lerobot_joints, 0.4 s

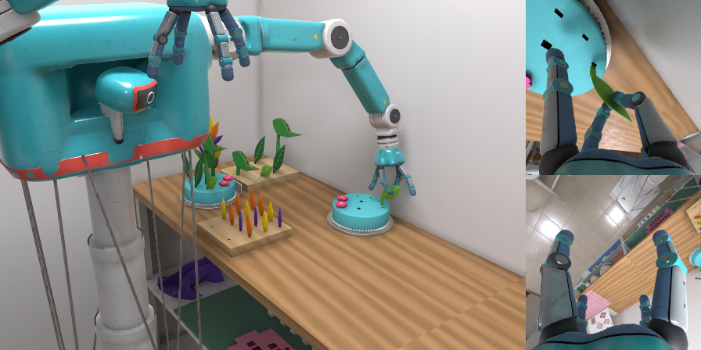R joints 105 18 -50 69 97 -115 -12, 419 21 604, 0 0 -100, 0 100 0, 126, tips 0 -73 123, 72 0 123, 0 72 123, -72 0 123. L joints 5 91 -83 58 6 34 -3, 140 769 125, 25 -2 -97, 0 100 -2, 0, tips 0 6 122, 83 0 119, 0 -5 123, -75 0 122. Torso joints 680. Base. Camera 1095 -338 738, -77 53 -37, 57 82 -1
{"right_j1.pos": 105.1, "right_j2.pos": 17.5, "right_j3.pos": -50.3, "right_j4.pos": 69.4, "right_j5.pos": 96.9, "right_j6.pos": -115.4, "right_j7.pos": -12.0, "right_grip.pos": 100, "right_thumb_x.pos": 0.0, "right_thumb_y.pos": -72.6, "right_thumb_z.pos": 123.2, "right_index_x.pos": 72.4, "right_index_y.pos": 0.0, "right_index_z.pos": 123.3, "right_middle_x.pos": 0.0, "right_middle_y.pos": 72.4, "right_middle_z.pos": 123.3, "right_ring_x.pos": -72.4, "right_ring_y.pos": 0.0, "right_ring_z.pos": 123.3, "left_j1.pos": 5.0, "left_j2.pos": 90.7, "left_j3.pos": -83.2, "left_j4.pos": 58.2, "left_j5.pos": 5.6, "left_j6.pos": 33.5, "left_j7.pos": -2.7, "left_grip.pos": 0, "left_thumb_x.pos": 0.0, "left_thumb_y.pos": 6.0, "left_thumb_z.pos": 122.3, "left_index_x.pos": 83.0, "left_index_y.pos": 0.0, "left_index_z.pos": 118.9, "left_middle_x.pos": 0.0, "left_middle_y.pos": -5.2, "left_middle_z.pos": 122.6, "left_ring_x.pos": -75.3, "left_ring_y.pos": 0.0, "left_ring_z.pos": 121.6, "t1.pos": 679.9, "forward.pos": 0.0, "left.pos": 0.0, "turn_left.pos": 0.0}

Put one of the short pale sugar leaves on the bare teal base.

{"right_j1.pos": 105.1, "right_j2.pos": 17.6, "right_j3.pos": -50.2, "right_j4.pos": 69.4, "right_j5.pos": 96.9, "right_j6.pos": -115.4, "right_j7.pos": -12.0, "right_grip.pos": 100, "right_thumb_x.pos": 0.0, "right_thumb_y.pos": -72.5, "right_thumb_z.pos": 123.2, "right_index_x.pos": 72.3, "right_index_y.pos": 0.0, "right_index_z.pos": 123.3, "right_middle_x.pos": 0.0, "right_middle_y.pos": 72.3, "right_middle_z.pos": 123.3, "right_ring_x.pos": -72.3, "right_ring_y.pos": 0.0, "right_ring_z.pos": 123.3, "left_j1.pos": 5.5, "left_j2.pos": 88.9, "left_j3.pos": -83.3, "left_j4.pos": 56.0, "left_j5.pos": 4.9, "left_j6.pos": 33.9, "left_j7.pos": -2.7, "left_grip.pos": 0, "left_thumb_x.pos": 0.0, "left_thumb_y.pos": -12.4, "left_thumb_z.pos": 109.3, "left_index_x.pos": 84.7, "left_index_y.pos": 0.0, "left_index_z.pos": 117.6, "left_middle_x.pos": 0.0, "left_middle_y.pos": 20.7, "left_middle_z.pos": 101.6, "left_ring_x.pos": -75.0, "left_ring_y.pos": 0.0, "left_ring_z.pos": 121.8, "t1.pos": 679.8, "forward.pos": 0.0, "left.pos": 0.0, "turn_left.pos": 0.0}
